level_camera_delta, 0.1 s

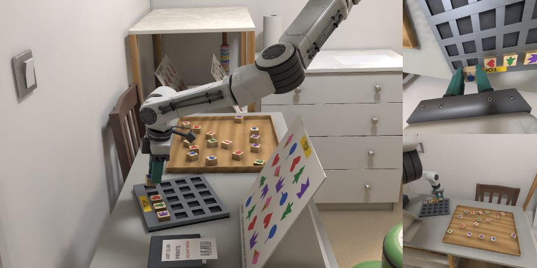R -150 587 1218, -16 98 9, 26 13 -96, 29. Base. Camera 660, -1 36 93, 100 3 0

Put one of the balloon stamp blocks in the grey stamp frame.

R500508499500498501471 B500500500
